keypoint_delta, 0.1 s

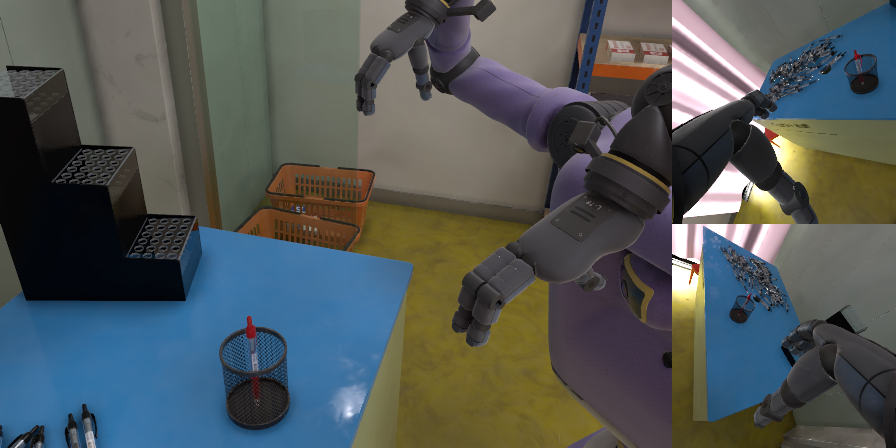R 87 296 846, 0 100 0, -89 0 -46, 83, tips 17 -11 104, 26 92 107, 7 92 107. L 174 342 420, 0 100 0, 89 0 46, 83, tips 16 31 90, 26 -113 92, 7 -113 92. Camera 607, 0 51 86, 100 0 0

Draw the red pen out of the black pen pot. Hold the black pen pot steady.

R495504492485499492515499508t500511501i500488500m500488500 L495506498493501510494499508t501500500i500500500m500500500
